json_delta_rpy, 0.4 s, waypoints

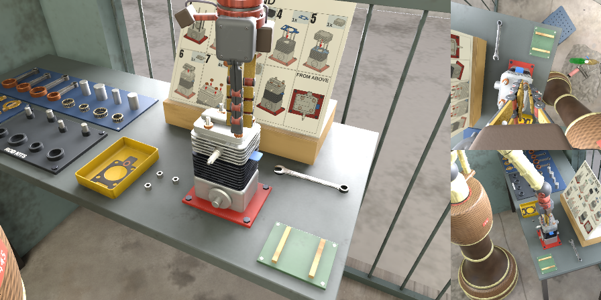R 572 124 225, 0 0 -100, -51 -86 0, 10. Camera 403 -329 542, 24 75 -62, 95 -31 -1

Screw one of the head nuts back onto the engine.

{"arm": {"position": {"x": 0.2, "y": 0.7, "z": -0.7}, "rotation": {"roll": -0.1, "pitch": 0.0, "yaw": -55.9}, "grip": 0.00}}
